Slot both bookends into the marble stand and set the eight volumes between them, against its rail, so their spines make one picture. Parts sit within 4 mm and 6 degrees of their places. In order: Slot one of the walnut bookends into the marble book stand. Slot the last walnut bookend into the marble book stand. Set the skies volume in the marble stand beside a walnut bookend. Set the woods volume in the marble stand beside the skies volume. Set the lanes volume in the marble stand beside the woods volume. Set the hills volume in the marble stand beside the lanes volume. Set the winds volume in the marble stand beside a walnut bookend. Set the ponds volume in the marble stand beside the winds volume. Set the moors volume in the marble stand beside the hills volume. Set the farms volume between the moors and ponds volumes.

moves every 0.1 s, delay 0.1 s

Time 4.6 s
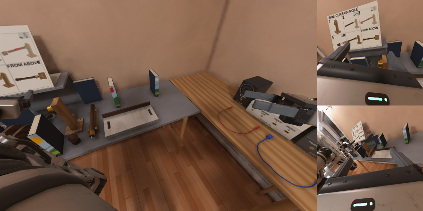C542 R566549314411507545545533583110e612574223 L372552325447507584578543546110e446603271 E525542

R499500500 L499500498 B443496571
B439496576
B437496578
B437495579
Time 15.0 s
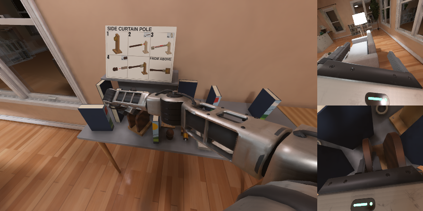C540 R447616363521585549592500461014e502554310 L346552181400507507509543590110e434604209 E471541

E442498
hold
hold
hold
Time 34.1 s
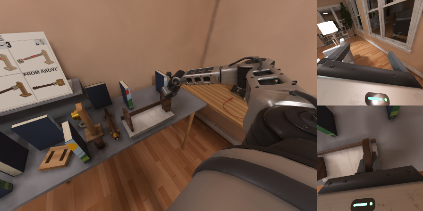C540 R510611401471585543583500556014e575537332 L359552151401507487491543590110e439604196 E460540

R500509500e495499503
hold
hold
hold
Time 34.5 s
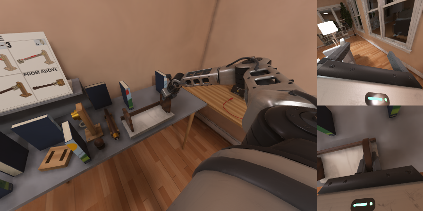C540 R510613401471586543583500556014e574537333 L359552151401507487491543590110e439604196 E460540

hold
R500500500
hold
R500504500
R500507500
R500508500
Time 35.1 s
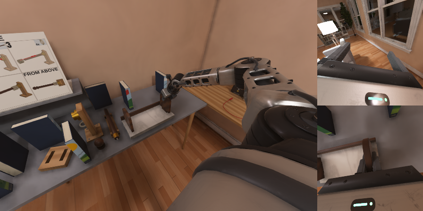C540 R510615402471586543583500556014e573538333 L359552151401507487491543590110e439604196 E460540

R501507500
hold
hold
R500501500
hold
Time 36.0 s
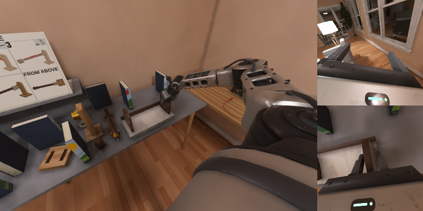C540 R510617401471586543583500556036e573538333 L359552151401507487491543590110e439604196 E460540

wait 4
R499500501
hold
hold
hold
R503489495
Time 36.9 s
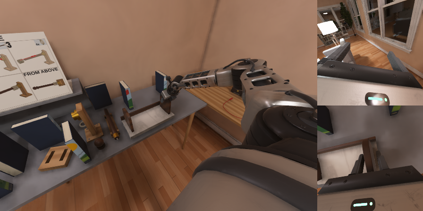C540 R510617402471586543583500556036e572538333 L359552151401507487491543590110e439604196 E460540

R507478490500500500518
R510469487
R509465487
R506459491
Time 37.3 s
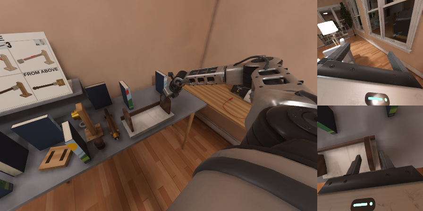C540 R513605397471586543583500556054e581535329 L359552151401507487491543590110e439604196 E460540

R503454495
R501451498
R500452500
R500460500
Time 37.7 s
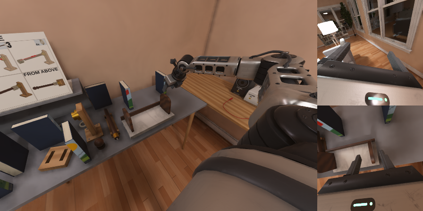C540 R514585396471586543583500556054e585532326 L359552151401507487491543590110e439604196 E460540

R499471500
R499485500
R499495501
R500500500
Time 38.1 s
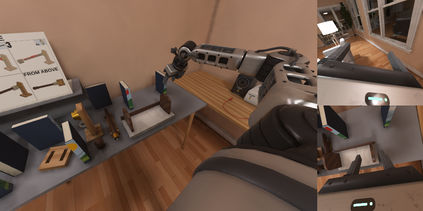C540 R514577396471586543583500556054e585530326 L359552151401507487491543590110e439604196 E460540

hold
B501500502
B506500511
B514500526
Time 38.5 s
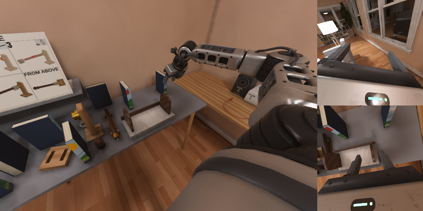C540 R514577396471586543583500556054e585531326 L359552151401507487491543590110e439604197 E460540

R498501501 L499501500 B520501537
R497501501 B519501535
B511500520
R503499499 L501499500
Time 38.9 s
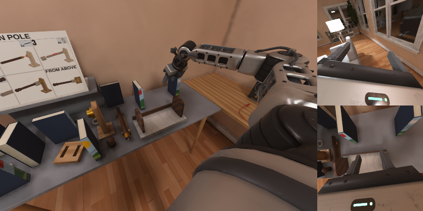C540 R514577395471586543583500556054e586530326 L359553150401507487491543590110e440604196 E460540

hold
hold
L499501500
hold
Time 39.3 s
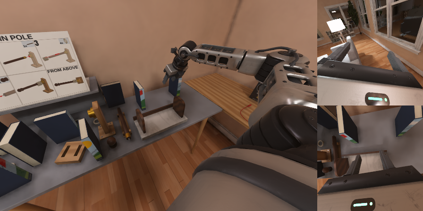C540 R514577396471586543583500556054e586531326 L359552151401507487491543590110e439604196 E460540

hold
hold
hold
R490504501500501500497
R478508502501502500500
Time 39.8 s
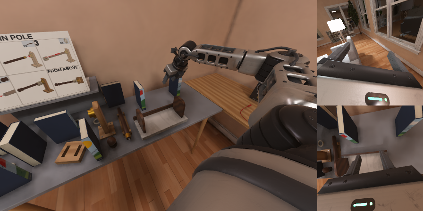C540 R512577396471586543583500556051e584531327 L359552151401507487491543590110e439604196 E460540

R466513504501502501500
R460516505501503501500
R456517505502504501500
R455517504502504501500
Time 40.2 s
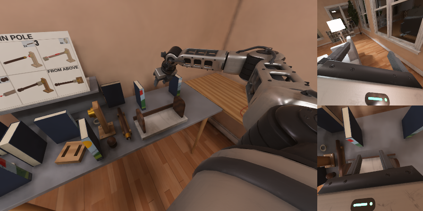C540 R496584397472585546585500552051e572531334 L359552151401507487491543590110e439604196 E460540

R455517504502503501500
R458516505502503501500
R465513504501503501500
R474509502
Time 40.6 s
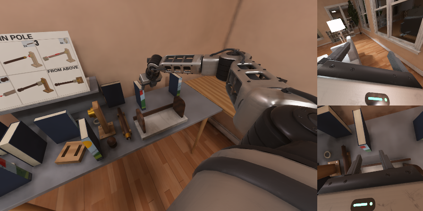C540 R477591399474583548588500548051e556534339 L359552151401507487491543590110e439604196 E460540

R486504501501501500500
hold
hold
hold
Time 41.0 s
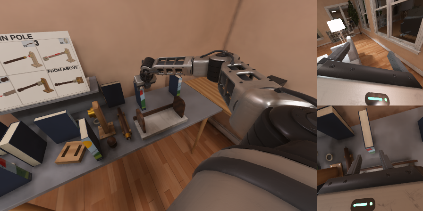C540 R475592399474583549588500547051e553535340 L359552151401507487491543590110e439604196 E460540

hold
hold
hold
R501500500
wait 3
R498508505
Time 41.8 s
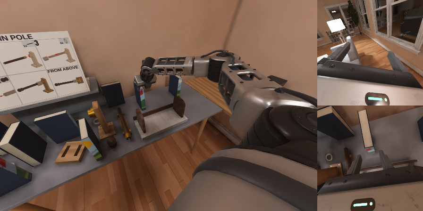C540 R475592399474583549588500547051e553535339 L359552151401507487491543590110e439604196 E460540

R495517510e489504501
R493524513e482507502
R492525515
R492525515
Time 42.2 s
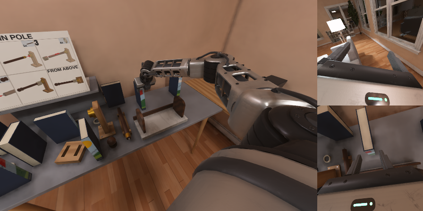C540 R473599404474583549588500547051e546538340 L359552151401507487491543590110e439604196 E460540

R493524514
R494520512
R495517510500500501500
R497510506
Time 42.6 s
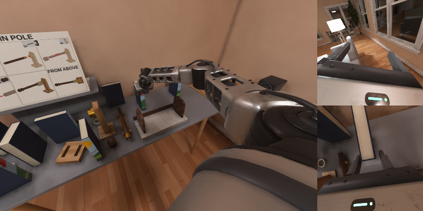C540 R470609409474583549588500547051e538543339 L359553151401507487491543590110e439604197 E460540

hold
R499499500
R500499500500500500460
R500500500500500500460
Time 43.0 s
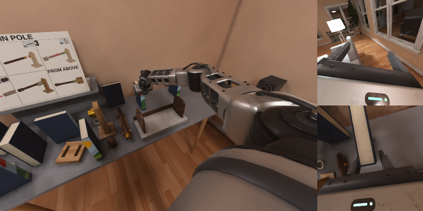C540 R470610410473583549588501547050e537544339 L359553151401507487491543590110e439604197 E460540

R500500500500500500464
hold
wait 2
R502488499
R506476496
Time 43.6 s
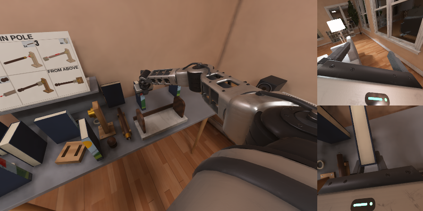C540 R470610410473583549588500547031e538543339 L359553150401507487491543590110e439604196 E460540

R515465491
R526462482
R536468477
R540476474
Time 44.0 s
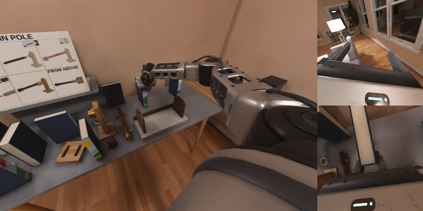C540 R478598404474583548588500547031e555536339 L359553150401507487491543590110e439604196 E460540

R542483472
R542486471
R543488471
R543488471501500500500
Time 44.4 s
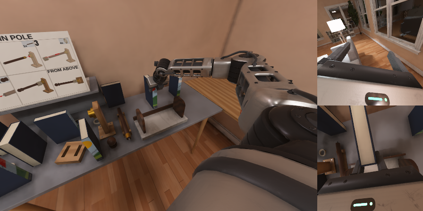C540 R496592393474584548588500547031e576534332 L359552150401507487491543590110e439604196 E460540

R543487471
R543488471
R544489471
R544490471
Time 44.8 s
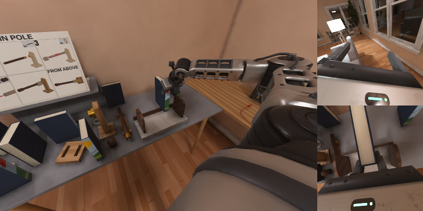C540 R517587379474584548588500547031e594532318 L359552150401507487491543590110e439604196 E460540

R543495472e535502456 Le500501500
R539502476
R529514487
R519524499
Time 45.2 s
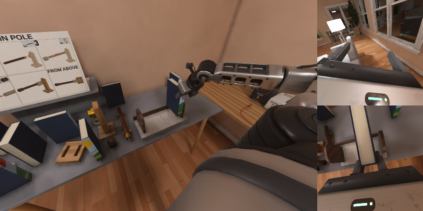C540 R533589370474583549588500547031e606533303 L359552151401507487491543590110e439604196 E460540

R512528505
R508524506
R504513503
R501502501
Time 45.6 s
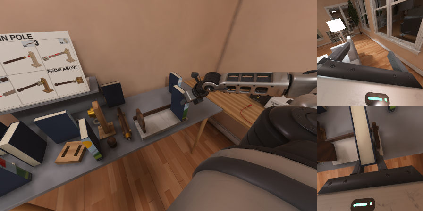C540 R537599372474584548588500547031e606532303 L359552150401507487491543590110e439604196 E460540

hold
hold
R500498500502500501500
hold
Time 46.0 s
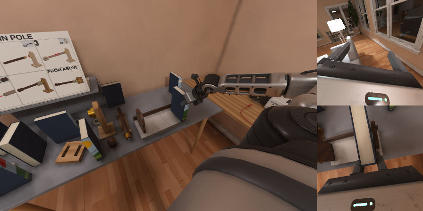C540 R537599372474583549588500547031e606532303 L359552150401507487491543590110e439604196 E460540

R500498499
hold
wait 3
R499497500
hold
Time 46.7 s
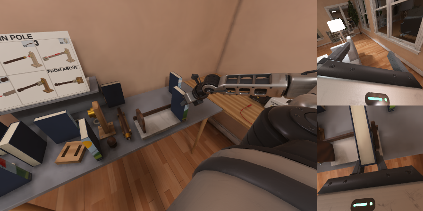C540 R537599372474583549588500547031e606532303 L359552150401507487491543590110e439604196 E460540

hold
hold
R501504502
R501510504
R502510504
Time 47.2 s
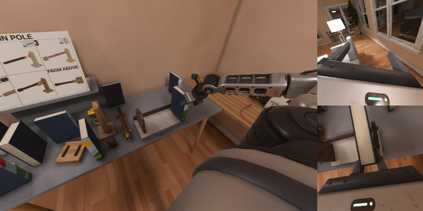C540 R537601372474583549588500547031e606532304 L359552151401507487491543590110e439604196 E460540

R502506503502500500500
R502504501
R501502500501500501500
hold
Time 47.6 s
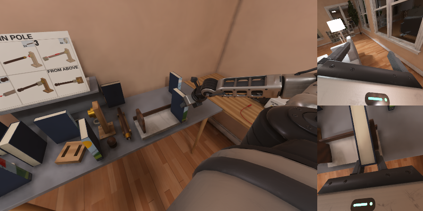C540 R537604374474583549588500547031e605532305 L359552151401507487491543590110e439604196 E460540

hold
R500500500
hold
R500501500500500500512
hold
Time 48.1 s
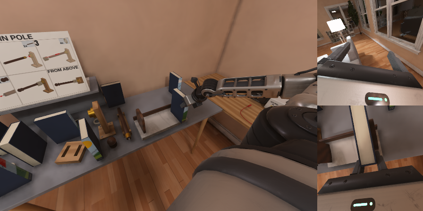C540 R537604374473583549588500547037e605532305 L359552151401507487491543590110e439604196 E460540

R501501499
R505501491
R508501484
R510502481e510500483
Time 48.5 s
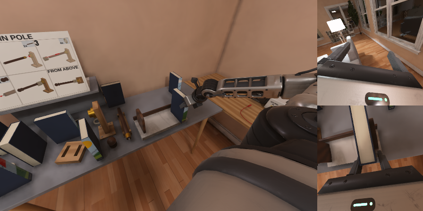C540 R539604371473583549588500547043e607532302 L359552151401507487491543590110e439604196 E460540

R509504483e509502484
R506503489
R502501496
hold
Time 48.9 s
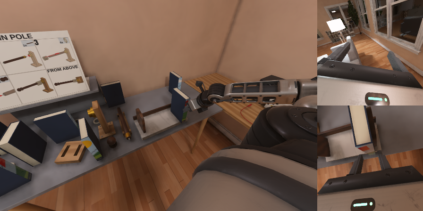C540 R542605366473583550588500547043e609532298 L359552151401507487491543590110e439604196 E460540

R499501500499500500470
R500500500
hold
hold
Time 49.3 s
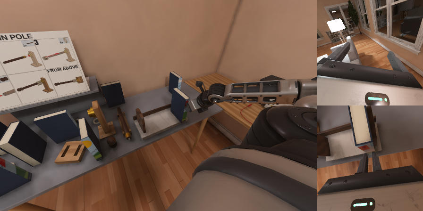C540 R542605365473583549588500547013e609531298 L359552151401507487491543590110e439604196 E460540

R499500501
R497500506
R495500511
R493500514
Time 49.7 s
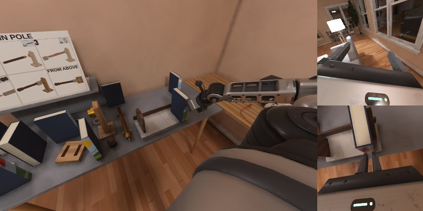C540 R541605368473583549588501547013e608532300 L359552151401507487491543590110e439604196 E460540

R492500515
R493500514
R494500511
R495499509
